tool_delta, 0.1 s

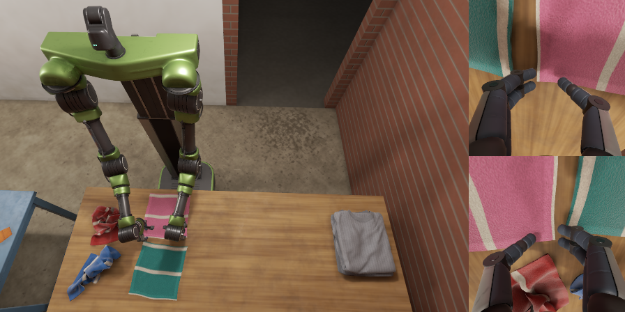R -506 1472 255, 1 99 -12, 2 -12 -99, 34, tips 0 -26 145, 12 25 146, -12 25 146. L -290 1472 260, 0 99 -12, -2 12 99, 34, tips 0 26 146, 12 -25 146, -12 -25 147. Base. Camera 2293, 0 89 46, 100 0 0

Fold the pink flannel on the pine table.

R499499507502500500501t500500499i500500500m500500500 L500500509497499500501t500500500i500500500m500500500 B500500500
